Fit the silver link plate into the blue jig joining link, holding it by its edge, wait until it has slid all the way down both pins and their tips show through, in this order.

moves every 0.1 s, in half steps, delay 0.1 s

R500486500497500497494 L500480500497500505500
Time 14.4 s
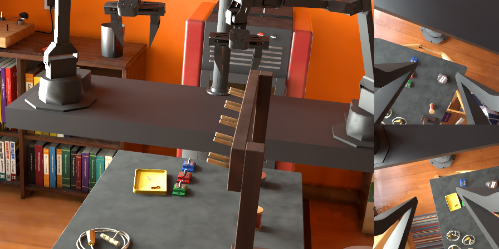C521 R474599642499600501599501485066 L539614639502600501599498485066

R502492490497498497500
R508502473496496498488
R516520446496492498500
R522538422494488499494
R522554409494486499500
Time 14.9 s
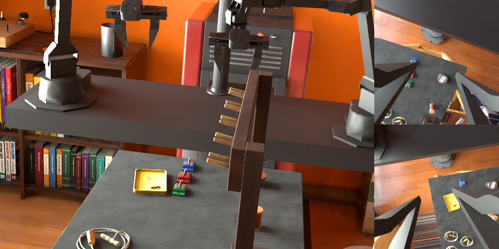C521 R477603637498600501599502490048 L539614639502600501599498485066

R521566406494484499493
R520574408494484499500
R519578410494484499494
R519580410493484501500
R520582413493484501494
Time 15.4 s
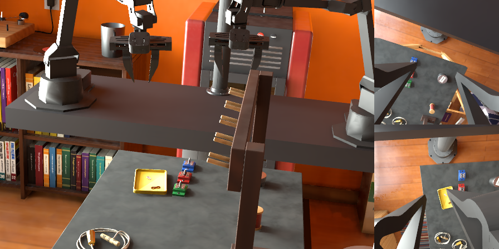C521 R481620621496600500600504502035 L539614639502600501599498485066

R520584417493484501500
R521586421492482498494
R521590421492482498500
R522594422492482498494
R519598425494484499500
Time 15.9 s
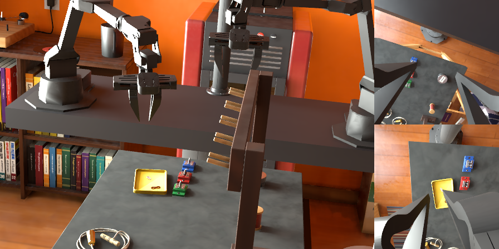C521 R485641607494600498599506515017 L539614639502600501599498485066

R514598432494484499500
R510592439494484499500
R509580447492486498500
R508564459494488499500
R503548475494492499500
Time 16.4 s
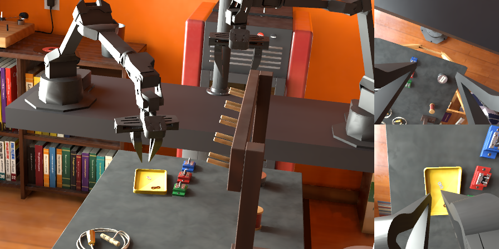C521 R487663598493600496596508525017 L539614639502600501599498485066

R500526485496494500500
hold
hold
R499492493
hold
